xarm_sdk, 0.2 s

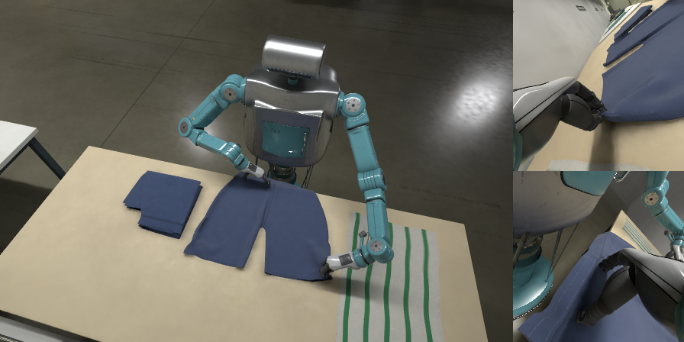R 258 -97 835, 0 1 -100, 6 100 1, 96, tips 15 -8 122, 21 106 124, 4 106 125. L 608 257 864, 10 -23 -97, -38 89 -25, 0, tips 9 -44 122, 21 -51 124, 3 -57 125. Base. Camera 1018 78 1951, -59 -13 -80, -23 97 1
right.set_servo_cartesian([257.6, -97.0, 834.7, 179.3, 0.0, 176.8])
right.set_gripper_position(850)
right.move_thumb(15.4, -7.6, 122.5)
right.move_index(21.3, 106.1, 124.0)
right.move_middle(3.9, 106.4, 125.3)
left.set_servo_cartesian([607.7, 257.0, 864.3, -165.4, 0.0, -156.7])
left.set_gripper_position(0)
left.move_thumb(9.0, -43.7, 122.0)
left.move_index(21.4, -50.9, 123.9)
left.move_middle(2.6, -56.9, 125.2)
base.move(0.0, 0.0, 0.0)

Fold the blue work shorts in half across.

right.set_servo_cartesian([259.5, -97.3, 847.7, 180.0, -0.2, 176.9])
right.set_gripper_position(670)
right.move_thumb(15.4, 4.4, 124.5)
right.move_index(21.3, 91.1, 125.0)
right.move_middle(3.9, 95.4, 125.3)
left.set_servo_cartesian([607.7, 256.8, 864.5, -165.4, 0.0, -156.7])
left.move_thumb(18.1, -68.8, 109.8)
left.move_index(19.3, -34.1, 115.3)
left.move_middle(4.2, -45.2, 119.3)
base.move(0.0, 0.1, 0.0)
